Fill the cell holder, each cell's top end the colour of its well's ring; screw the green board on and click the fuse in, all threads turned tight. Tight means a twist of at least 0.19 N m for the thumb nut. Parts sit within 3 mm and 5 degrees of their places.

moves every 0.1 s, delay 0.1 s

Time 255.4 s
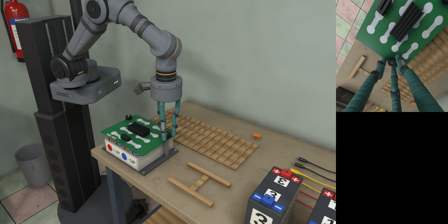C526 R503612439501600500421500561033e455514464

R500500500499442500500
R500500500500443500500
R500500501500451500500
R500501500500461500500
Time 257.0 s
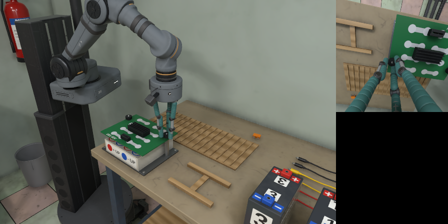C526 R503612439501600500400501495023e455514464

R500500500500554500500
R500500500500557500500
R500500500500557500500
R500500500500558500500e499501500
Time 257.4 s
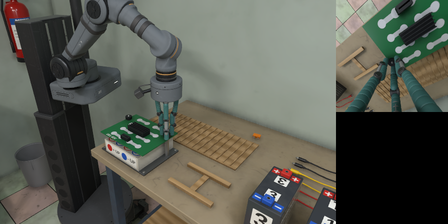C526 R503612439501600500429501571023e455514464

R500500500500558500500
R500500500500558500500
R500500500500558500500
R500500500500558500500e498501500
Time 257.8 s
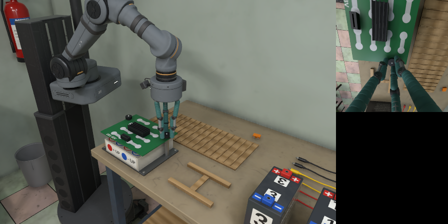C526 R503612439501600499509500600023e455514464

R500500500500557500500
R500500500500557500500
R500500500500558500500
R500500500500558500500
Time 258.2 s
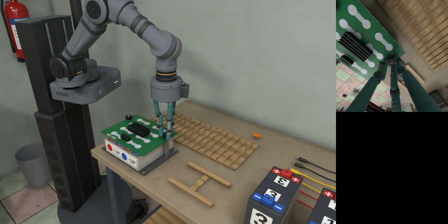C526 R503612439500600499582500558023e455515464

R500500500500558500500
R500500500500558500500e499501500
R500500500500558500500
R500500500500558500500
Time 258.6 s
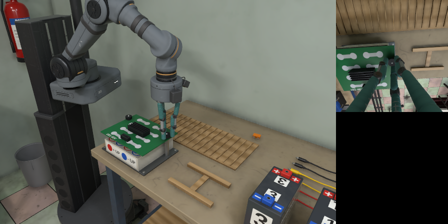C526 R503612439500600499597500474023e455515464

R500500500500558500500
R500500500500558500500e498502500
R500500500500557500500
R500500500500557500500
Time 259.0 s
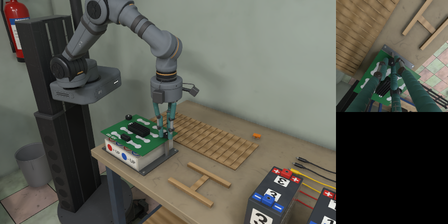C526 R503612439500600500543500410023e455515464

R500500500500557500500
R500500500500550500500
R500500500500540500500
R500500500500527500500
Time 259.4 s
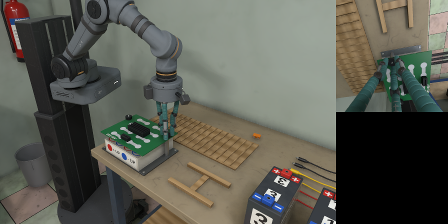C526 R503612439500600500471500404023e455515464

R500500500500516500500
R500500500500507500500
hold
hold
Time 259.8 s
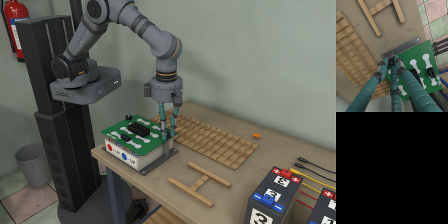C526 R503613439500600500457500410023e456514464

R500500500500498500510
R500500500500496500500
R500500500500492500500
R500500500500486500500
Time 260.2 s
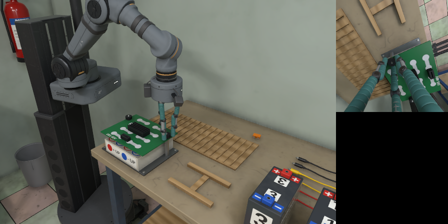C526 R503613439500600500463500407033e456514464

R500500500500475500500
R500500500500464500500
R500500500500454500500e497502500
R500500500500447500500
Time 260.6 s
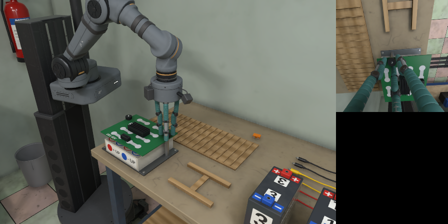C526 R503613439500600500513500401033e455515464

R500500500500443500500
R500500500500442500500
R500500500500442500500
R500500500500442500500
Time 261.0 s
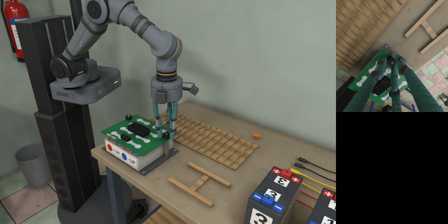C526 R503613439500600499584500446033e455515464

R500500500500442500500
R500500500500443500500e499503499
R500500500500443500500
R500500500500442500500
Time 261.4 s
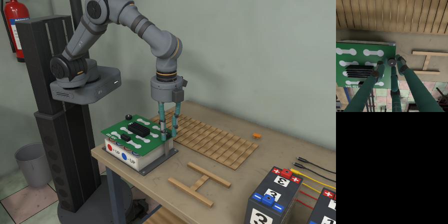C526 R503612439500600499596500529033e455515464

R500500500501442500500
R500500500501443500500
R500500500500443500500
R500500500500442500500
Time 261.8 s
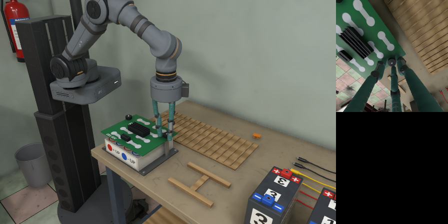C526 R503612439501600500540500592033e455515464

R500500500500442500500
R500500500500442500500e499503499
R500500500499442500500
R500500500500443500500
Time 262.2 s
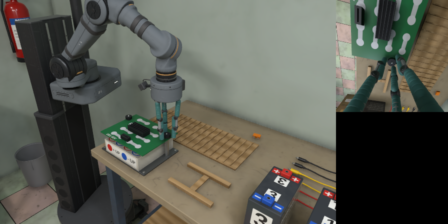C526 R503612439501600499455501589033e455515464

R501500500500443501500
R501500500500442500500
R499500500500442500500
R499500500500444500500
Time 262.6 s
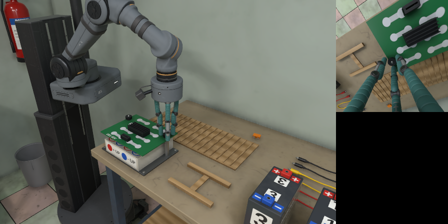C526 R503612439501600500403501523033e455515464

R500500500500451500500
R501500500500461500500
R500500500500473500500e498502500
R500500500500484500500
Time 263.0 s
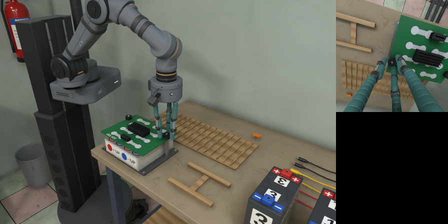C526 R504612439500600500407500464033e455515463

R499500500500493500500
R500500500
hold
hold
R500500500500502500481
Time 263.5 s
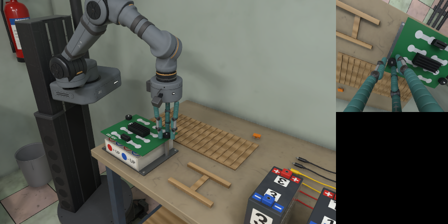C526 R503612439500600500409500458033e455515463

R500500500500504500500
R500500500500508500500
R500500500500514500500
R500500500500525500500
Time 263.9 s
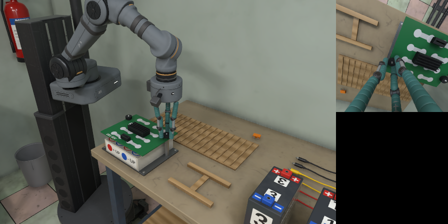C526 R503612439500600500406500467024e455515463

R500500500500535500500
R500500500500546500500
R500500500500554500500
R500500500500557500500e499501500
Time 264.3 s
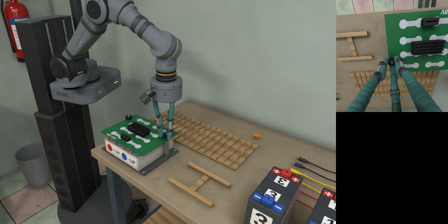C526 R503613439501600500403501525023e455514464

R500500500500557500500
R500500500500557500500
R500500500500558500500
R500500500500558500500e498501500
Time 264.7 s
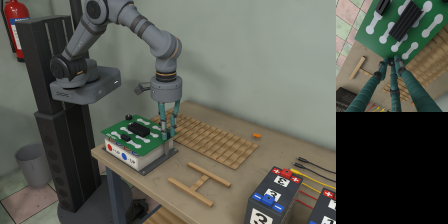C526 R503613439501600500456501590023e455514464

R500500500500558500500
R500500500500558500500
R500500500500558500500
R500500500500558500500
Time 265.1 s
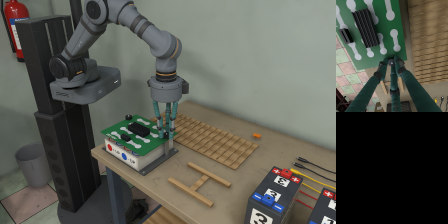C526 R503613439501600499541500591023e455515464

R500500500500557500500
R500500500500557500500e499502500
R500500500500558500500
R500500500500558500500
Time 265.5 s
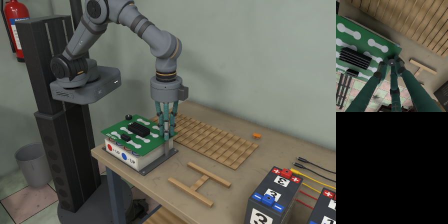C526 R503613439501600499596500528023e455515464

R500500500500558500500
R500500500500558500500
R500500500500558500500e499503499
R500500500500557500500
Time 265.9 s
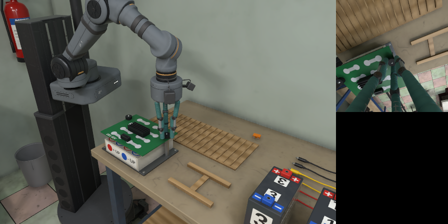C526 R503613439500600499583499445023e455515464

R500500500500557500500
R500500500500558500500
R500500500500556499500
R500500500500549499500
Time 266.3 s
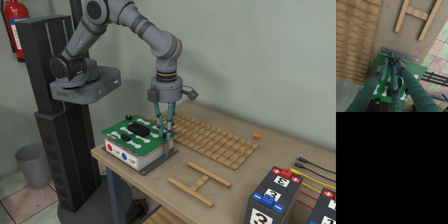C526 R503613439500600500512500401023e455515464

R500500500500540500500
R500500500500527500500
R500500500500516500500
R500500500500507500500
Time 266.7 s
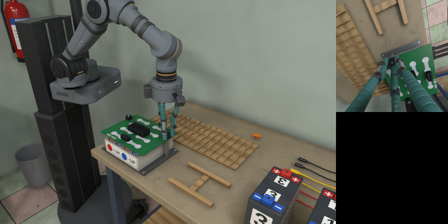C526 R503613439500600500461500408023e455514464

R500500500500502500500
hold
hold
R500500500500498500510
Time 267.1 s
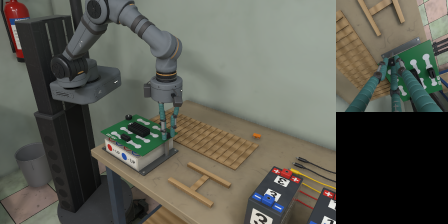C526 R503613439500600500457500410023e455514464

R500500500500495500500
R500500500500491500500
R500500500500486500500
R500500500500476500500
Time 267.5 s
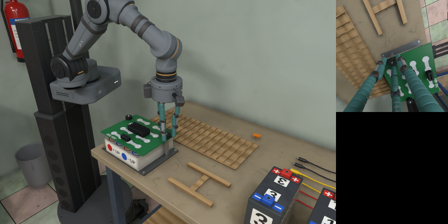C526 R503613439500600500470500405033e455514464

R500500500500465500500
R500500500500454500500e498502500
R500500500500447500500
R500499500500443500500
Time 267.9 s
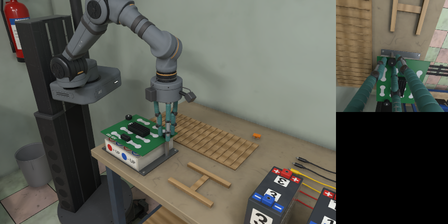C526 R503613439500600499534499406033e455515464

R500500500500442500500
R500500500500442500500
R500500500500442500500
R500500500500443500500
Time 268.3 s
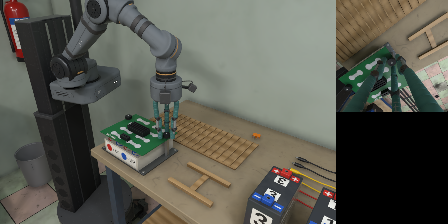C526 R503613439500600499594499466033e455514464

R500500500500443500500e499503499
R500500500500442500500
R500500500500442500500
R500500500500442500500
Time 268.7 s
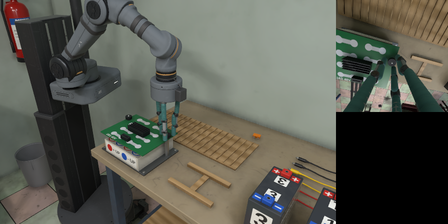C526 R503613439501600499587500550033e455515464

R500500500500443500500
R500500500500443501500
R500500500500442501500
R501500500500442500500
